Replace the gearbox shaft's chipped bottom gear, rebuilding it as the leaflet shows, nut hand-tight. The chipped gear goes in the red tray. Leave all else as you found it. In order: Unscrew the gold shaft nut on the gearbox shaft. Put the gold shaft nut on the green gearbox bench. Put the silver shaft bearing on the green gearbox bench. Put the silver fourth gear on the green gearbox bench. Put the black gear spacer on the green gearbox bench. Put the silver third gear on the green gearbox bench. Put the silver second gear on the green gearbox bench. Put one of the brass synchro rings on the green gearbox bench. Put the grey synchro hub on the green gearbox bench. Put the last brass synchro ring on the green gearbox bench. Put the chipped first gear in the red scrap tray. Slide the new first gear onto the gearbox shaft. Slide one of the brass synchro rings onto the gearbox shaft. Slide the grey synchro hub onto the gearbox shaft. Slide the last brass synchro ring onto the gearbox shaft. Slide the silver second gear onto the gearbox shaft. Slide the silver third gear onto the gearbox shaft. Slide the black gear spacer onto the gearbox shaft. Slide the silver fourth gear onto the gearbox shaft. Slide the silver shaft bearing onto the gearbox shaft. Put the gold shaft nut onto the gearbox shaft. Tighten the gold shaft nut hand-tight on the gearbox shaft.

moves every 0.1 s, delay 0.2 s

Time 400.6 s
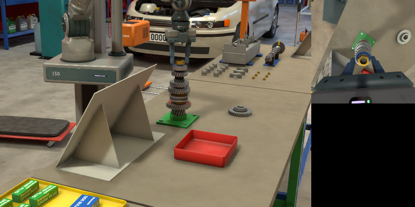C517 R525594678500600500600500509049e447500700

R500499500500554501500
R500500500500554501500
R500500500500553501500
R500500500500553501500
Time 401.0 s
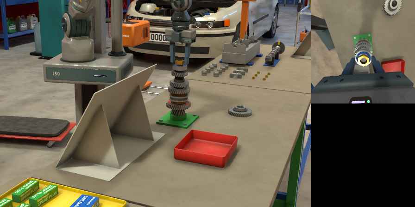C517 R525594678500600500576500435049e451497706

R500500500500554500500
R500500500500554500500
R499500501500553501500
R500500500500553501500
